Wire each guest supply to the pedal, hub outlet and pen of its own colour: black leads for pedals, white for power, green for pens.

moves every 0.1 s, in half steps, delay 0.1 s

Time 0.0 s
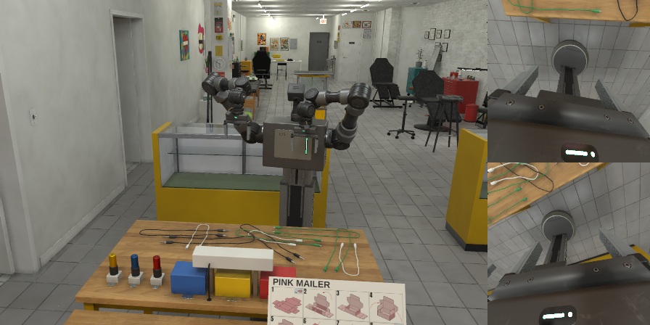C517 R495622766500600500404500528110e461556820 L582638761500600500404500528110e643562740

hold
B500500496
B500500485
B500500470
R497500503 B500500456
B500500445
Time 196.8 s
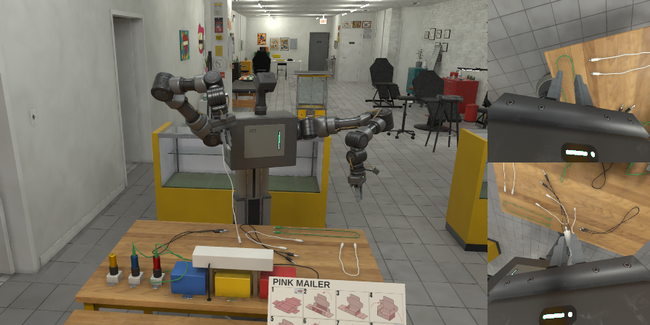C517 R485611669518598503409517461010e417548697 L643682703512599493449500414023e676592746

R473582426487514515500e514522463
R472586425487512515500e518522461
R472586425486512513500
R474586428486512513500
R471590436489514509500
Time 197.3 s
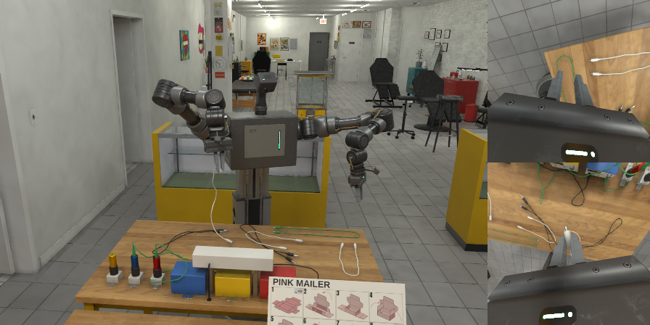C517 R478632651505600492404503471010e421555687 L643682703512599493449500414023e676592746

R470592448494514505500
R467598462498516501500
R464602474502516495500
R461604487502516490500
R460602494500516489500
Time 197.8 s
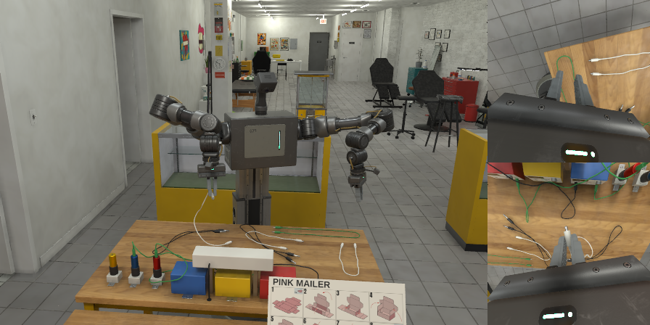C517 R470654642504599491402502482010e418567679 L643682703512599493449500414023e676592746

R459604497492516488500e436594500
R461604496483514488500e428604511
R463604495476514485500e423614524
R464602494469514485500e426604536
R468602488470516487500e444594532
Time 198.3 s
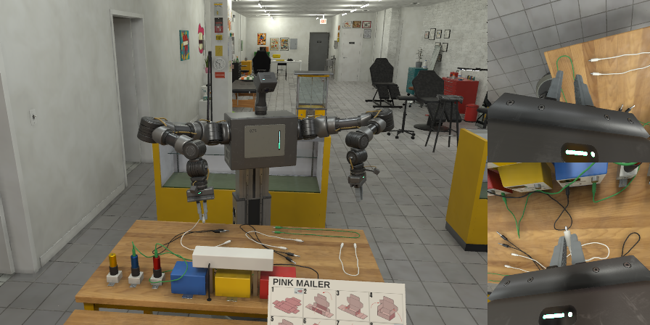C517 R460683640513596475401512495010e399596682 L643682703512599493449500414023e676592746

R476602480475514489500e464580523
R483602473483514492500e486568504
R491604465489514494500
R496594458491512495500e512564488
R496586453494510496500
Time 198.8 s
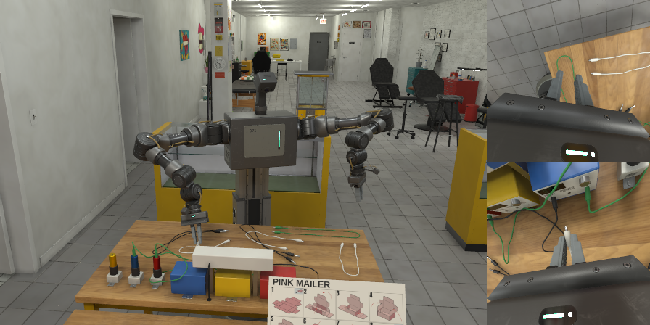C517 R455709633514591460402518506010e396613683 L643682703512599493449500414023e676592746

R497568449497508497500
R499552445
R500538447497502499500
R499526454
R500514467
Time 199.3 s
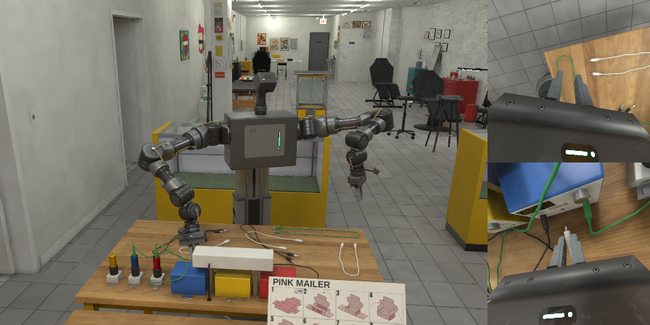C517 R454722621514590458402519509010e402622678 L643682703512599493449500414023e676592746

R499508478
R500504489
hold
hold
R501500493
R502500486
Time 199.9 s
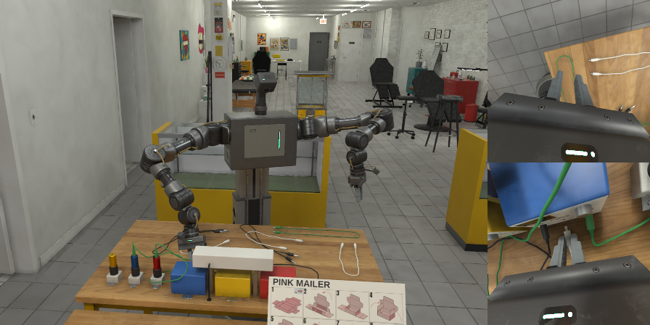C517 R454723618514590458402519509010e404623677 L643682703512599493449500414023e676592746

R502500484
R501500487
R500500489
R498498490
R497498488
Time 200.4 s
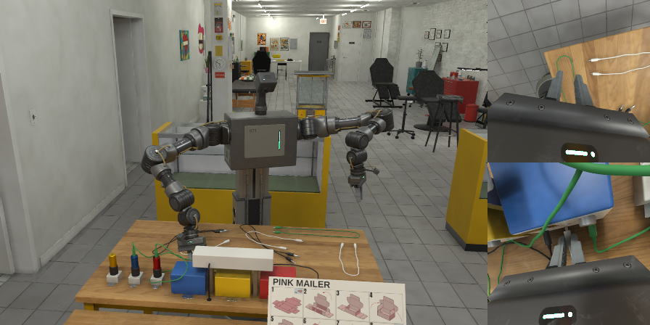C517 R454723615514590458402519509010e406623676 L643682703512599493449500414023e676592746

R498498486
hold
hold
hold
R500500485
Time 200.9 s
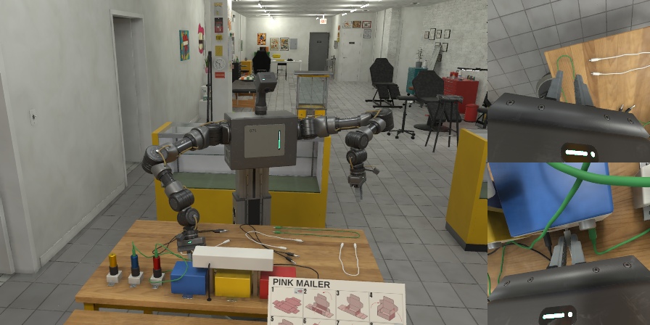C517 R454723614514590459402519509010e406623675 L643682703512599493448500414023e676592745

R498500481
R498500477
R497500475
R497500475
hold
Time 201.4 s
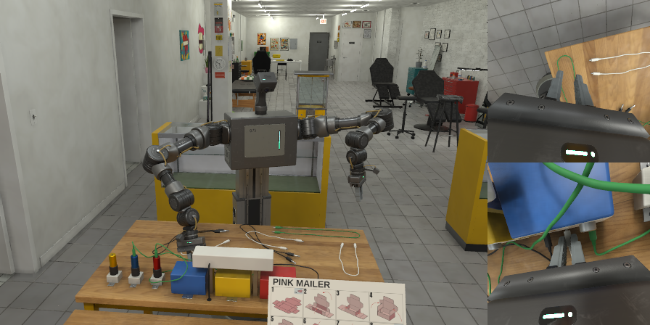C517 R454723613514590460402519509010e407623675 L643682704512599492449500414023e676592745

hold
R499500483
hold
R498500481
R499500478
R498500477
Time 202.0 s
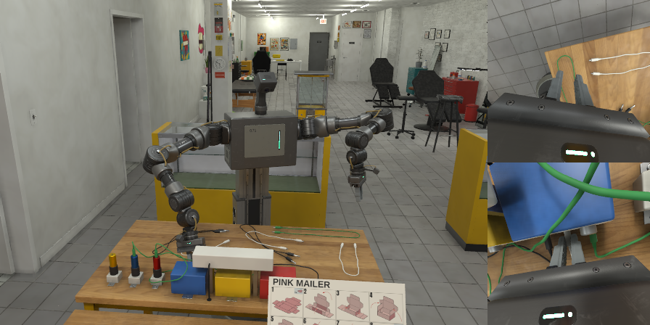C517 R454723612514590460402519509010e407623674 L643682704512599493449500414023e676592746

R498500477496502500500
R498500481
R500500489e498496501
R501500497e496494502
R501500502
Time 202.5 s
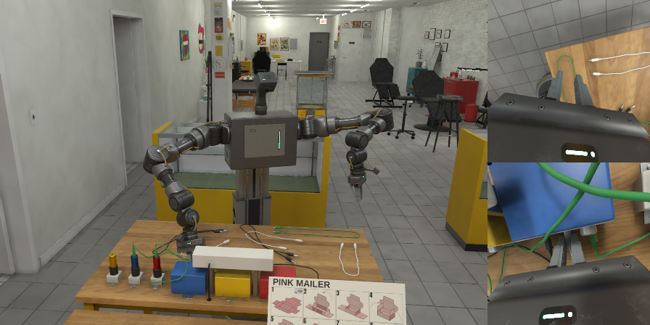C517 R454723612514590459402519509010e407623674 L643682703512599493449500414023e676592746

R502500504
hold
hold
R502500504500500500513
hold
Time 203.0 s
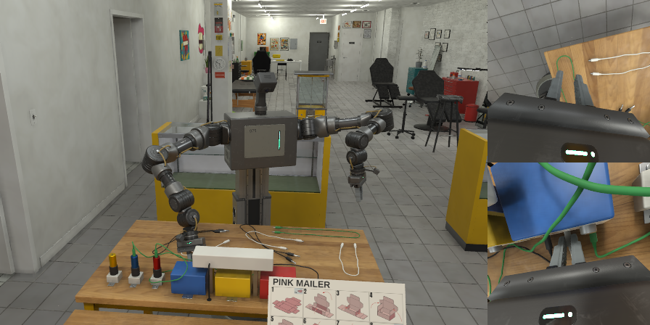C517 R454723612514590458402519509010e407623675 L643682703512599493449500414023e676592746

hold
hold
hold
hold
R500494504
R500488511
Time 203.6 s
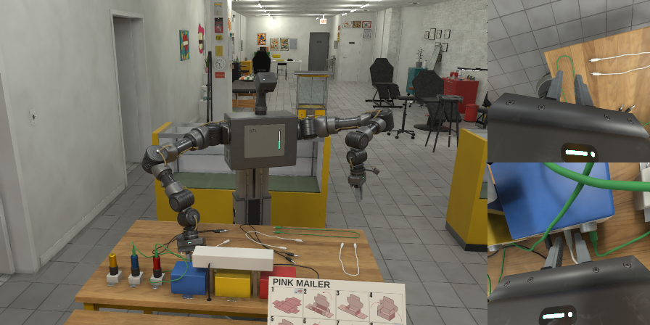C517 R454723613514590458402519509023e406623675 L643682703512599493449500414023e676592746

R502476519500498500500
R503468527
R506458532500492500500
R507456534503484501500
R511458534503474501500
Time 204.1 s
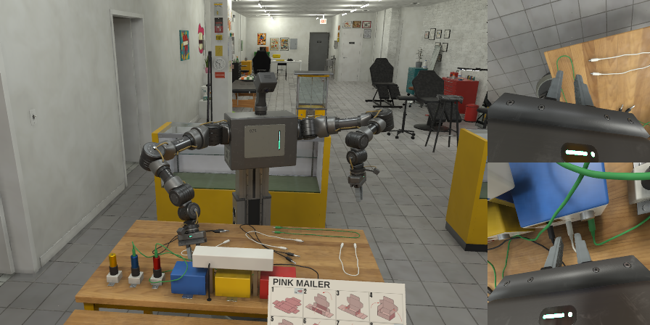C517 R455716619515590458402519506023e401618679 L643682703512599493449500414023e676592746

R512462532503468501500
R513464529502464504500
R513466529502460504500e487472510
R515466528502458504500
R513466529502458504500
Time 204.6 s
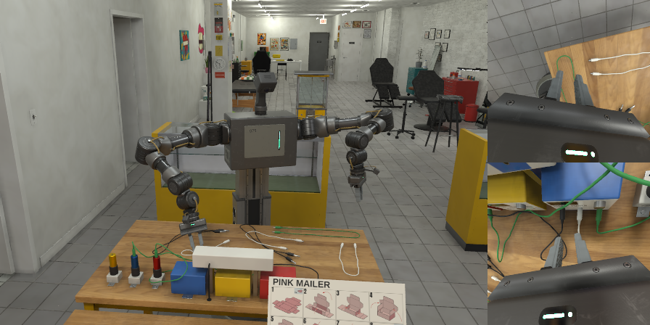C517 R458707626523591465404517480023e397613682 L643682703512599493449500414023e676592746

R514466531502460504500
R513466529502460504500
R513466529502460504500
R513464529501460502500
R514464531501458502500
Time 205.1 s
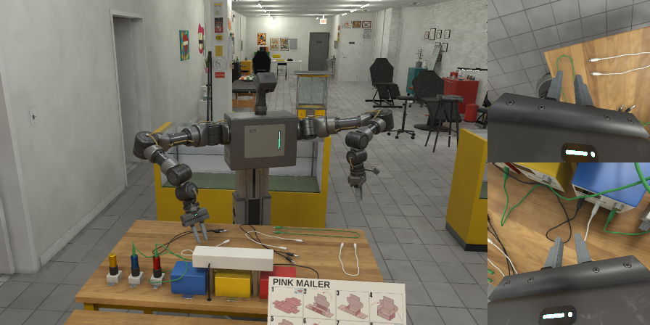C517 R461698634532592477418514445023e394608685 L643682703512599493449500414023e676592746

R512466532502458504500
R511466530500458504500
R511466530500460504500e505474498
R513464529499460503500
R511464530499460503500
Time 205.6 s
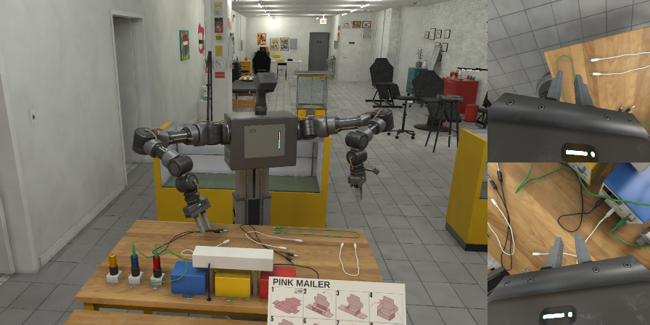C517 R464690641535593488440512421023e394604685 L643682703512599493449500414023e676592746

R511466530500460504500
R511468530500458504500
R511472528499458503500
R511480528499460503500
R511488528499460503500
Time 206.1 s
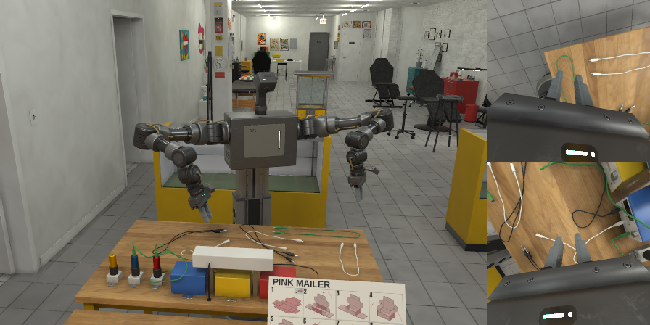C517 R467681649535594500474510404023e396598684 L643682703512599493449500414023e676592745

R510498531499458503500e517484488
R509506529497460503500
R511510528496460502500
R511512528498460501500
R509512529498458501500
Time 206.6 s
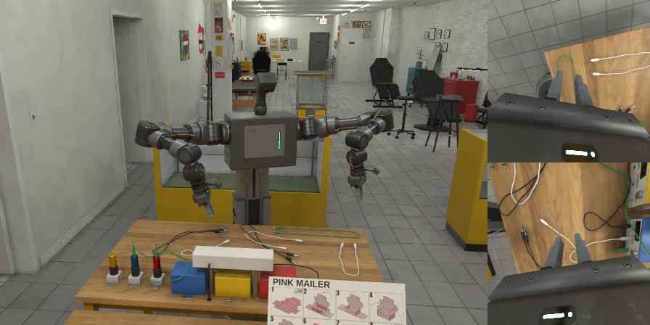C517 R470681656531595510509507401023e400596681 L643682703512599493449500414023e676592746

R509512529496458502500
R509512529496460502500
R509512529496460502500
R509510529496460502500
R509510529496460502500e523492483
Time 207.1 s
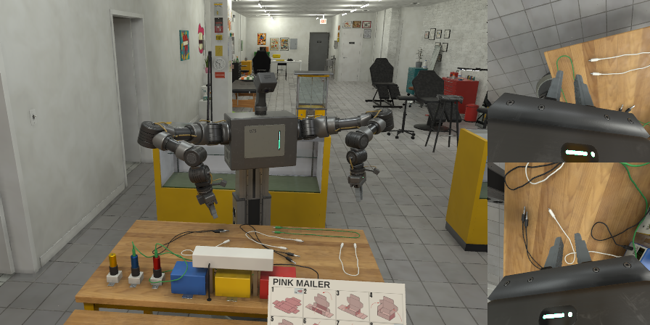C517 R472685663525595517543505410023e404595677 L643682703512599493449500414023e676592746

R510512526498460501500e527490481
R510512526497458499500
R508512527497458499500
R508510527496460500500
R510510526496460500500
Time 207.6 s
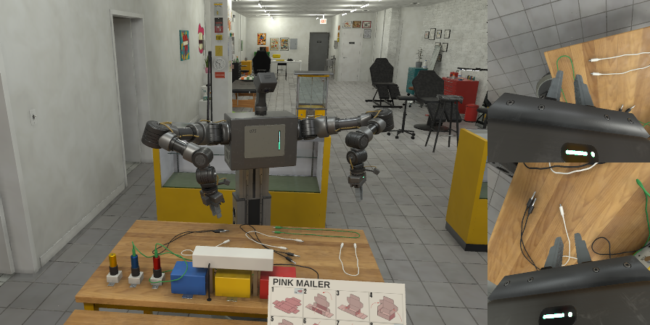C517 R474688670517596522572503431023e410594673 L643682703512599493449500414023e676592746

R511510528497460499500
R510510526497460499500
R508510523497464499500
R506510519497468499500
R505506515497478499500
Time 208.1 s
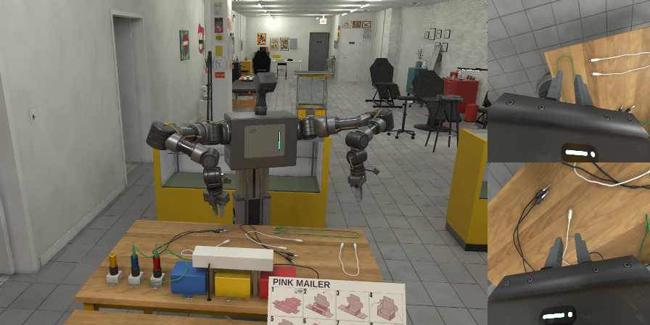C517 R477690677510597524591501459023e417595669 L643682703512599493449500414023e676592746

R502504510499486498500e511494495
R501502506500494500500e507494497
R501500502
hold
R500500500500500500500
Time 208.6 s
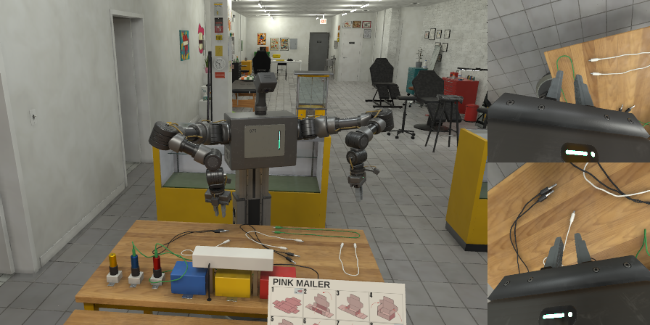C517 R477691678508597524594500467023e418594668 L643682703512599493449500414023e676592746

hold
R500502500
R501506502500504500500
R504512505500510500500
R506520508500514500500
R508530512500520500500
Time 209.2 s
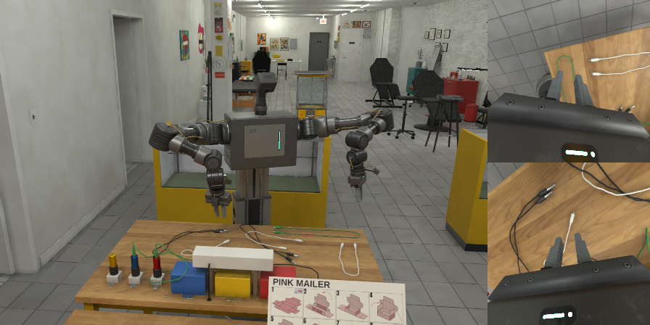C517 R478693679509597523593500462023e418596668 L643682703512599493449500414023e676592746

R508538514500524500500
R512544517502530499500
R515550518501534497500
R515552519499534498500
R513548518500532500500
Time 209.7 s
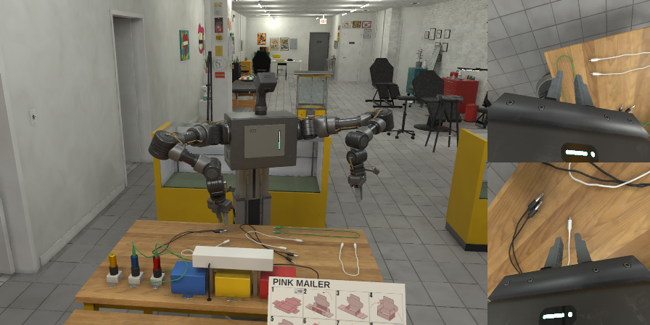C517 R481703683515597521582500442023e418604667 L643682703512599493449500414023e676592746

R511542515500528500500e505530496
R510534513500522500500e507526497
R509526509500516500500
R505518506500512500500
R503510503
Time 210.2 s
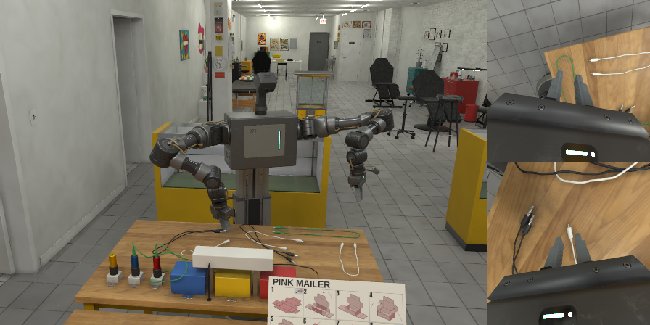C517 R483713686519597518568501427023e419612666 L643682703512599493449500414023e676592746

hold
R500500500499500498500
hold
hold
R500508500502500499500
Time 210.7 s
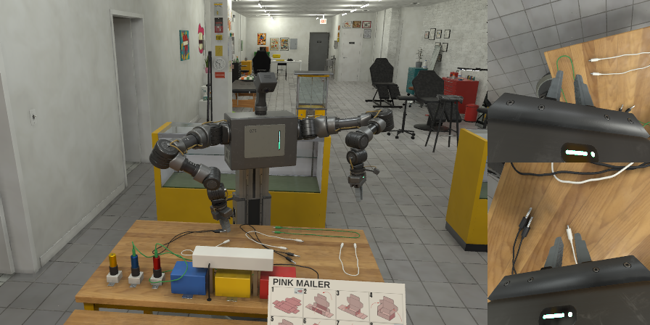C517 R484713686520596517567500426023e418614667 L643682703512599493449500414023e676592746

R500516500505500496500
R497530499508500490500e471532518
R497540499513500485500e463548525
R496548500513500485500e471552524
R497548499512500488500
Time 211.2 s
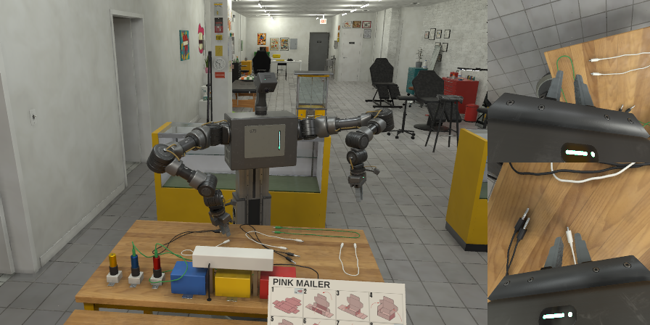C517 R483721686528593525567500426023e413622670 L643682703512599493449500414023e676592746

R498540501507500492500
R502530499
R503520501
R500512500
R498506501
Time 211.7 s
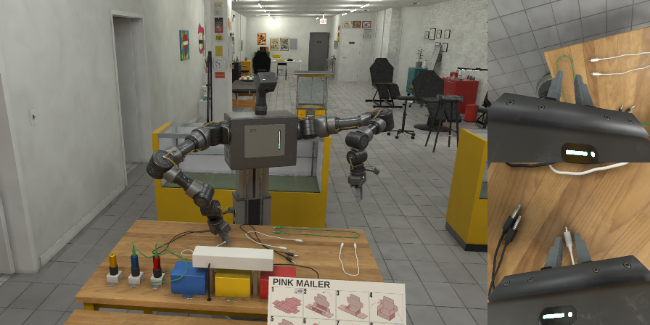C517 R483728686531591528567500426023e413628671 L643682703512599493449500414023e676592745

hold
hold
R500500500500500500477
hold
hold
hold
